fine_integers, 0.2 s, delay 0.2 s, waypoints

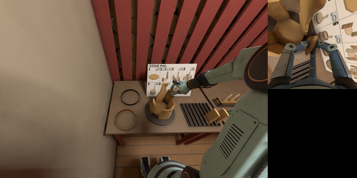R 476 -89 168, 34 37 -87, 72 -69 -1, 9, tips 0 -16 147, 9 7 144, -8 7 145. Base. Camera 51 209 700, 65 -1 -76, -2 -100 0
47633,-8920,16809,-26165,-11100,-6944,908,0,-1584,14685,887,693,14437,-792,692,14466,0,0,0

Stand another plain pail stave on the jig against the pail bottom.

47518,-8779,15012,-26192,-11101,-6963,0,0,-85,13900,975,-199,14235,-811,-343,14199,-62,20,-3
